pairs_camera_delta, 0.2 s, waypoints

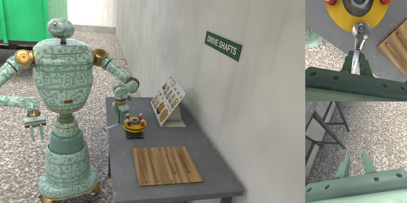R -643 204 1406, 28 92 -27, -87 13 -48, 33. L -195 127 1545, -1 94 35, 66 27 -70, 18. Base. Camera 890, 10 -91 -40

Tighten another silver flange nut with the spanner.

R: position x=+0 y=+0 z=+0 | L: position x=+1 y=+0 z=-1 rotation rx=+3.2 ry=-1.3 rz=+4.9 grip=-18 | base forward=+0 left=+0 turn_left=+0.0
